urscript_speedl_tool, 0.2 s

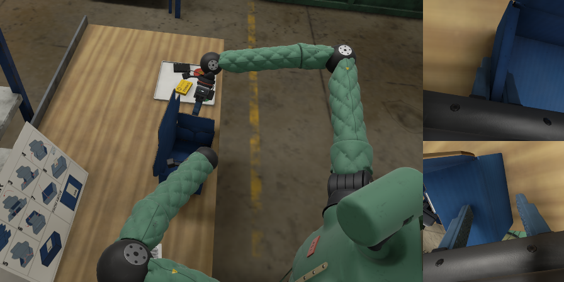R 35 1049 1008, -24 81 -53, 14 57 81, 60. L -28 1136 733, -46 88 8, 19 1 98, 9. Base. Camera 2019, 7 76 64, 100 -10 0

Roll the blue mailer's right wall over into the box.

speedl(in_tool([0.014, -0.089, 0.105, -0.11, 0.47, -0.03]), a=5) # right
rq_move(126) # right
speedl(in_tool([0.000, 0.000, 0.000, 0.00, 0.00, 0.00]), a=5) # left
rq_move(236) # left
set_base([0.000, 0.000, 0.00])
